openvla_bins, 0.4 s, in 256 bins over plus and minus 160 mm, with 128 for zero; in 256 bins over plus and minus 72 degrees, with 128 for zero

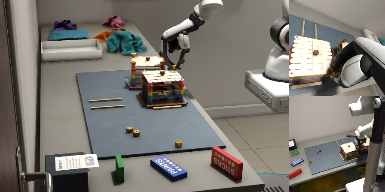R 121 -127 1936, 0 94 34, -94 -12 33, 10, tips 20 49 176, 34 82 178, 9 79 177, -15 61 79, -31 59 72. Base. Camera 711, 0 -93 -36

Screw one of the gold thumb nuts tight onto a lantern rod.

128 127 127 128 182 148 0 128 128 128 128 128 128 128 128 128 128 128 128 128 128 128 128 128 128
